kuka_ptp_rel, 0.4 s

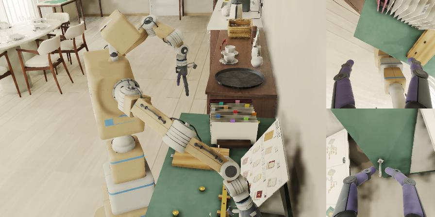R joints 79 71 -123 54 -29 -1 48, 370 -762 41, 30 -40 -87, 80 61 0, 21, tips 0 -19 146, 0 18 146. L joints 121 7 -111 91 -73 30 -97, 394 111 265, 0 0 -100, 0 -100 0, 126, tips 0 75 146, 0 -74 147. Torso joints 545. Base. Camera -140 -1368 1007, 23 84 -48, 95 -30 -6

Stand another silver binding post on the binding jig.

R: PTP_REL {A1 -0.18, A2 -0.13, A3 0.00, A4 -0.56, A5 0.13, A6 0.42, A7 -0.10}
R: GRIP(10.0)
R: SET_thumb({thumb_x 0.0, thumb_y 6.1, thumb_z -0.1})
R: SET_index({index_x 0.0, index_y -4.8, index_z 0.0})
